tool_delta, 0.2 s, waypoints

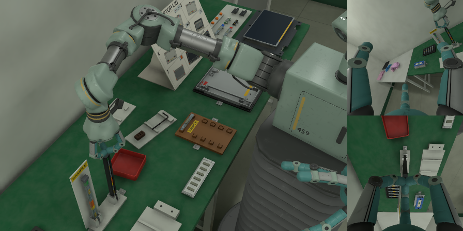R -189 870 700, 0 100 -1, 53 -1 -85, 0, tips 0 -7 134, 7 4 134, -7 4 135. L 234 626 407, -99 11 2, 5 28 96, 142, tips 0 82 147, 71 -41 147, -71 -41 147. Base. Camera 1881, 0 72 70, 100 0 0

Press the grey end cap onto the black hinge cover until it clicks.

R499500504t500504497i496497496m506496496 L500500500500500500500 B500500500
